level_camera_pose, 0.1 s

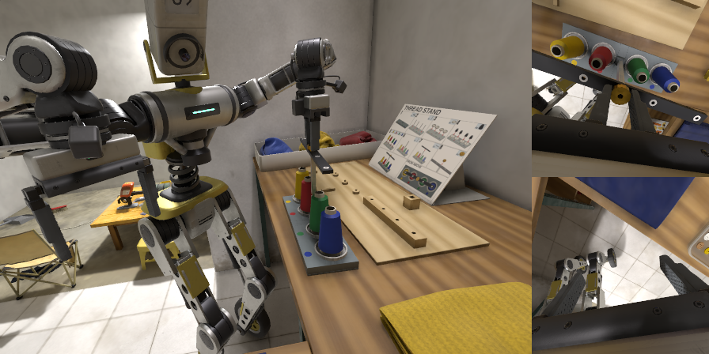R -233 170 305, 0 100 0, -61 0 -79, 110. L 105 158 624, 0 100 0, 17 0 -98, 26. Base. Camera 1208, -3 35 93, 100 9 0
R442543326500600500439500421110 L526540406500600500517500402026 B500500500

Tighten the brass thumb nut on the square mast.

L526540406500600500472500404000
